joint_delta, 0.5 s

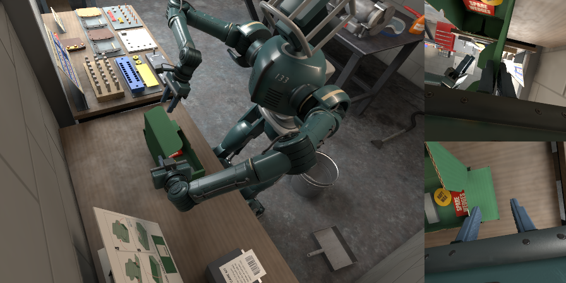R joints 105 47 -98 125 -104 82 -99, 440 -154 938, 41 -1 -91, -2 -100 0, 50. L joints 110 23 -147 67 -153 -67 66, 551 75 936, -12 -90 -42, 99 -13 -2, 8. Torso joints 312. Base. Camera 740 542 1647, -40 -50 -77, -86 49 13

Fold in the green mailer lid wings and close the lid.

R459291494417495509638514 L502502499506500501500492 B500500500
